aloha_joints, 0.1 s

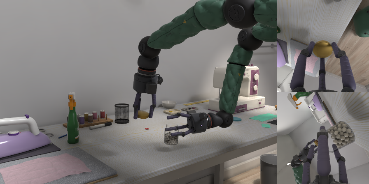R joints 50 40 42 81 105 73 -92, 545 -350 104, 92 39 -8, -7 -3 -100, 67. L joints -31 69 14 42 -17 56 130, 643 -216 190, 13 -14 -98, -99 -3 -13, 54. Torso joints 260. Camera 496 867 455, 14 -98 -17, -99 -15 0
[-0.534, 1.202, 0.242, 0.734, -0.295, 0.971, 2.270, 0.53, 0.877, 0.698, 0.731, 1.406, 1.831, 1.270, -1.600, 0.65, 0.260]

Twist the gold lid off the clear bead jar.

[-0.453, 1.033, 0.362, 0.882, -0.248, 0.647, 2.178, 0.41, 0.925, 0.685, 0.751, 1.403, 2.003, 1.293, -1.643, 0.27, 0.260]
